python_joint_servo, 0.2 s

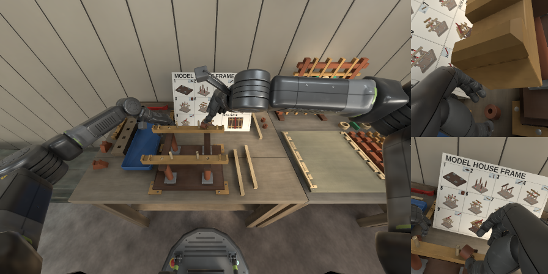R joints 104 34 -90 120 56 -73 110, 481 -8 1039, 13 43 -89, 99 -16 6, 23, tips 15 20 124, 15 73 125, 6 43 75, -10 40 66, -22 39 60. L joints 70 41 -70 73 93 -58 -38, 583 200 830, 0 0 -100, -50 86 0, 38, tips 15 -20 125, 24 -73 126, 7 -73 126, -10 -41 66, -21 -39 60. Torso joints 261. Base. Head 0 45. Camera 107 1 1348, 66 0 -75, 0 -100 0
right.servo_j([1.822, 0.592, -1.563, 2.087, 0.979, -1.283, 1.913])
right.gripper.move(0.023)
right.move_thumb(0.015, 0.020, 0.124)
right.move_index(0.015, 0.073, 0.125)
right.move_middle(0.006, 0.043, 0.075)
right.move_ring(-0.010, 0.040, 0.066)
right.move_little(-0.022, 0.039, 0.060)
left.servo_j([1.220, 0.722, -1.217, 1.276, 1.629, -1.005, -0.655])
left.gripper.move(0.038)
left.move_thumb(0.015, -0.020, 0.125)
left.move_index(0.024, -0.073, 0.126)
left.move_middle(0.007, -0.073, 0.126)
left.move_ring(-0.010, -0.041, 0.066)
left.move_little(-0.021, -0.039, 0.060)
torso.move(0.261)
base.move(0.000, 0.000, 0.000)
head.move(0.000, 0.786)

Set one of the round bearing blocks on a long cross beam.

right.servo_j([1.764, 0.638, -1.547, 2.162, 0.863, -1.308, 2.110])
right.move_thumb(0.015, 0.021, 0.124)
right.move_index(0.014, 0.073, 0.125)
right.move_middle(0.006, 0.044, 0.075)
right.move_little(-0.021, 0.039, 0.059)
left.servo_j([1.220, 0.721, -1.218, 1.275, 1.629, -1.005, -0.656])
left.move_little(-0.021, -0.039, 0.059)
head.move(-0.001, 0.783)
